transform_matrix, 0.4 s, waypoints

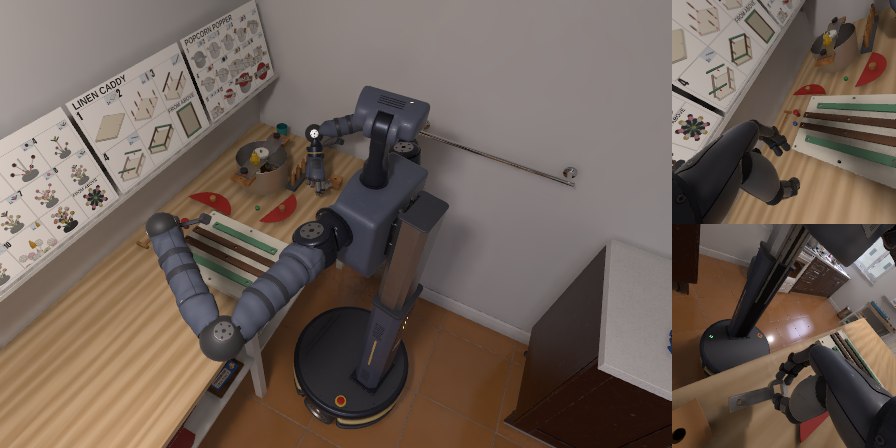R 397 -215 922, 0 0 -100, -70 72 -1, 18, tips 14 32 123, 24 64 124, 6 65 124, -10 42 56, -22 42 51. L 430 401 1123, 0 0 -100, -87 50 0, 41, tips 16 -19 124, 24 -75 125, 6 -75 125, -10 -41 66, -21 -39 60. Base. Camera -334 761 2090, 36 -56 -75, -79 -60 7
right matrix: -0.718 -0.696 0.004 0.397 -0.696 0.718 -0.005 -0.215 0.001 -0.006 -1.000 0.922; gripper: 0.018; thumb: 0.014 0.032 0.123; index: 0.024 0.064 0.124; middle: 0.006 0.065 0.124; ring: -0.010 0.042 0.056; little: -0.022 0.042 0.051
left matrix: -0.502 -0.865 0.001 0.430 -0.865 0.502 -0.001 0.401 0.001 -0.001 -1.000 1.123; gripper: 0.041; thumb: 0.016 -0.019 0.124; index: 0.024 -0.075 0.125; middle: 0.006 -0.075 0.125; ring: -0.010 -0.041 0.066; little: -0.021 -0.039 0.060
base: 0.000 0.000 0.000

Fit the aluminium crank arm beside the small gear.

right matrix: -0.948 -0.317 -0.002 0.437 -0.317 0.948 -0.006 -0.198 0.003 -0.005 -1.000 0.965; gripper: 0.003; thumb: 0.018 0.054 0.114; index: 0.022 0.054 0.121; middle: 0.006 0.054 0.120; little: -0.021 0.042 0.051
left matrix: -0.502 -0.865 0.001 0.430 -0.865 0.502 -0.001 0.401 0.000 -0.001 -1.000 1.124; index: 0.023 -0.075 0.125; ring: -0.010 -0.040 0.065; little: -0.021 -0.039 0.059
